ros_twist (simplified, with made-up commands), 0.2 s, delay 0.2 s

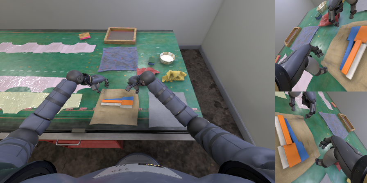R 562 24 902, 0 0 -100, 82 57 0, 46, tips 15 16 124, 24 77 126, 6 77 125, -10 40 66, -21 39 60. L 567 233 902, 0 0 -100, -82 57 0, 46, tips 15 -16 125, 23 -77 125, 6 -78 125, -10 -40 66, -21 -39 60. Base. Head 0 55. Camera 123 0 1504, 57 0 -82, 0 -100 0

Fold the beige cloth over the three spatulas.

right_twist: {linear: {x: -0.008, y: -0.001, z: -0.029}, angular: {x: -0.01, y: 0.00, z: -0.61}}
right_gripper: {position: 0.046}
right_thumb: {thumb_x: 0.000, thumb_y: 0.000, thumb_z: 0.000}
right_index: {index_x: 0.000, index_y: 0.000, index_z: 0.000}
right_middle: {middle_x: 0.000, middle_y: 0.000, middle_z: 0.000}
right_ring: {ring_x: 0.000, ring_y: 0.000, ring_z: 0.000}
right_little: {little_x: 0.000, little_y: 0.000, little_z: 0.000}
left_twist: {linear: {x: -0.009, y: -0.003, z: -0.030}, angular: {x: -0.01, y: 0.00, z: 0.57}}
left_gripper: {position: 0.046}
left_thumb: {thumb_x: 0.000, thumb_y: 0.000, thumb_z: 0.000}
left_index: {index_x: 0.000, index_y: 0.000, index_z: 0.000}
left_middle: {middle_x: 0.000, middle_y: 0.000, middle_z: 0.000}
left_ring: {ring_x: 0.000, ring_y: 0.000, ring_z: 0.000}
left_little: {little_x: 0.000, little_y: 0.000, little_z: 0.000}
cmd_vel: {linear: {x: 0.000, y: 0.000}, angular: {z: 0.00}}
head: {pan: 0.00, tilt: 0.00}
